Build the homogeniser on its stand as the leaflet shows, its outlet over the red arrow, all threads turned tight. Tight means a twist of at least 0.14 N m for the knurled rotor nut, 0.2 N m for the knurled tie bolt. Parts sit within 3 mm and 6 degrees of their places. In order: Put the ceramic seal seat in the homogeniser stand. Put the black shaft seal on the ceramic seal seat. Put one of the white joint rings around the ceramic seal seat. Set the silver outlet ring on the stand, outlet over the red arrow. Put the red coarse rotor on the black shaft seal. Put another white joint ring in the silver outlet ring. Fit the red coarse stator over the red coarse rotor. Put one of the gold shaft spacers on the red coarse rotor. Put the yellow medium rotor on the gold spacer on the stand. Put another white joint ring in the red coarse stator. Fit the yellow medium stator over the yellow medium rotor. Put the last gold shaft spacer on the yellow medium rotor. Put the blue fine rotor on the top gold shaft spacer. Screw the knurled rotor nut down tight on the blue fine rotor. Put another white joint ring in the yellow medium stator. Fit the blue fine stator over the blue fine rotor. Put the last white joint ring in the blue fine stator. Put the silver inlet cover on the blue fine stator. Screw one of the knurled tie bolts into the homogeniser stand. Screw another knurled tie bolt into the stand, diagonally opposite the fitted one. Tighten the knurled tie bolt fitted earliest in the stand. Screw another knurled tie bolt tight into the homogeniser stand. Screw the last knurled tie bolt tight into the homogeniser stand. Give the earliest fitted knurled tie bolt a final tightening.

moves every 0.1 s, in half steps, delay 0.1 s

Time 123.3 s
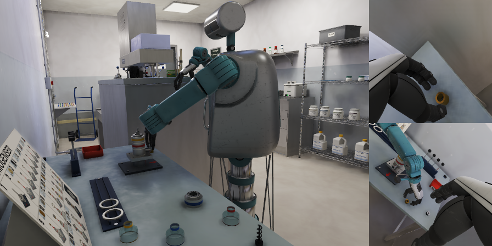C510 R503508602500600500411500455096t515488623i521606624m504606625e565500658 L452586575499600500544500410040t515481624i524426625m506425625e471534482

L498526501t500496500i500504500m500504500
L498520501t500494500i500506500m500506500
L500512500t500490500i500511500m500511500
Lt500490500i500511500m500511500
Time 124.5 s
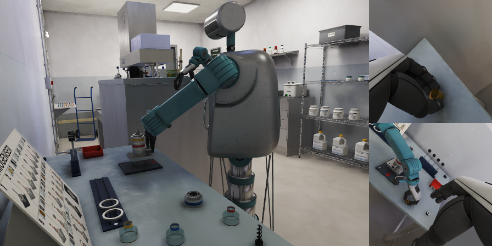C510 R503508602500600500411500455096t515488623i521606624m504606625e565500658 L451591576500600500544500410015t515469624i524439625m507439625e472536482

L496422470t501491498i499505499m500505498
L493408448e468462445
L492404429t501491497i499506498e468456430
L492404421t501489497i499507498m499505498
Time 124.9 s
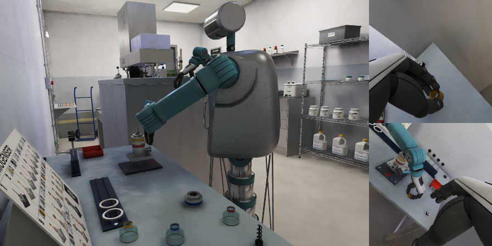C510 R503508602500600500411500455096t515488623i521606624m504606625e564500658 L451574568500600500544501410014t515469624i524439626m507440625e465528471

L492408415t502488497
L491412411
L490416407m500505498
L491418403498500501500
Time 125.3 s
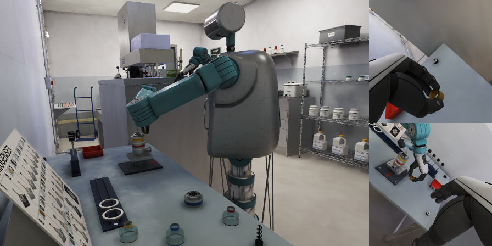C510 R503508602500600500411500455096t515488623i521606624m504606625e564500658 L449555550500600501544501410014t516468624i524439626m506440625e463520454

L490424401
L490434401
L491454409
L493476423
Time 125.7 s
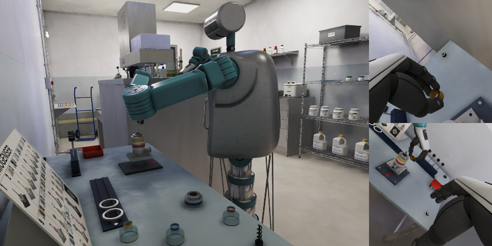C510 R503508602500600500411500455096t515488623i521606624m504606625e564500658 L447542532499600500544501410014t516468624i524439626m506440625e465513440

L493502448
L496518470
L499518488
hold
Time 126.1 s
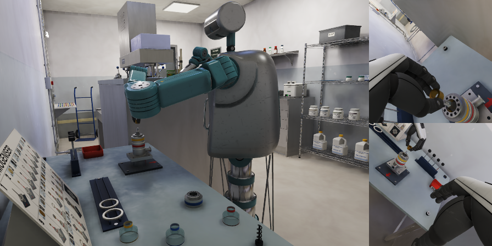C510 R503508602500600500411500455096t515488623i521606624m504606625e564500658 L446541520499600500544500410014t516468624i524439626m506440625e470511429

hold
hold
L495502497504500493500
L493508496509500489500
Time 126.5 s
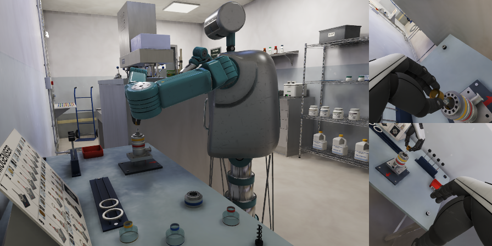C510 R503508602500600500411500455096t515488623i521606624m504606625e564500658 L446542520501600501544500410014t516468624i524439626m506440625e470511429

L495524495507500490500e511504487
L499540498
L500540500
L500534500
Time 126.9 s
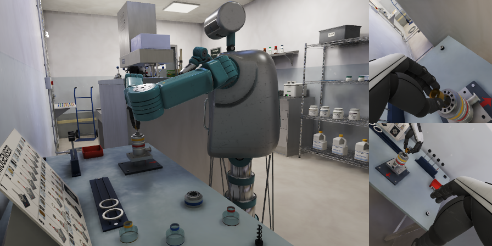C510 R503508602500600500411500455096t515488623i521606624m504606625e564500658 L445548519506600504544501410014t516468624i524439626m506440625e472513427

L500528500
L500524500
L500514500
hold
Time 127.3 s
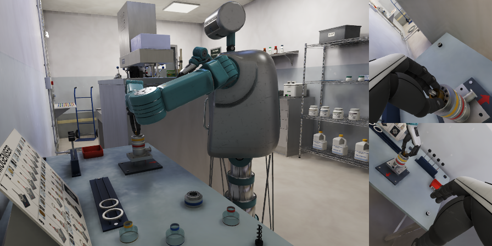C510 R503508602500600500411500455096t515488623i521606624m504606625e564500658 L445553519506600504544501410014t516468624i524439626m506440625e473515427

hold
hold
Lt500493498i499505498m500503499
Lt500499500i500501500m500501500
Lt500501500i500499500m500499500
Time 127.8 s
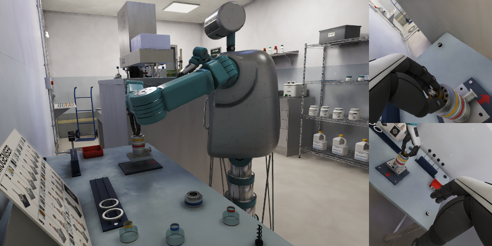C510 R503508602500600500411500455096t515488623i521606624m504606625e564500658 L445553519506600504544501410014t516469624i524439626m506440625e473515427

Lt500501500i500498500m500498500
Lt500502500i500498500m500497500
Lt500503500i500497500m500497500
Lt500508500i500492500m500492500
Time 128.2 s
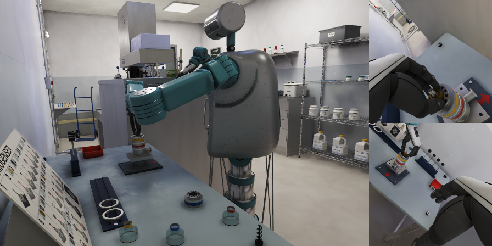C510 R503508602500600500411500455096t515488623i521606624m504606625e564500658 L445553519506600504544501410019t516471624i524436626m506437625e473515427

Lt500511500i500491500m500488501
Lt500507500m500488501
Lt500502500m500491500
Lm500499500
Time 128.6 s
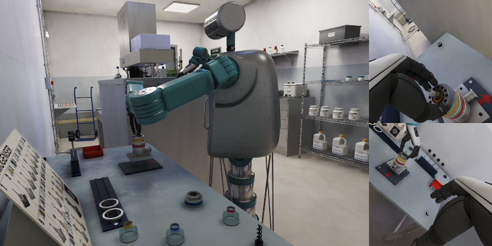C510 R503508602500600500411500455096t515488623i521606624m504606625e564500658 L445553519506600504544501410039t516480624i524428626m507424625e473515427

Lm500503500
Lm500504500
hold
L500488500
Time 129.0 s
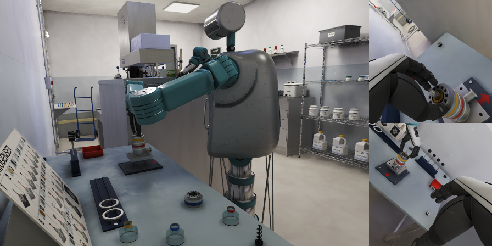C510 R503508602500600500411500455096t515488623i521606624m504606625e564500658 L445553519506600504544501410037t516479624i524427626m506427625e473515427

L500462500
L498444499502498499500t499504500i499496500m500496500
L492442494t499510500i499490500m500490500
L478458481500492500500
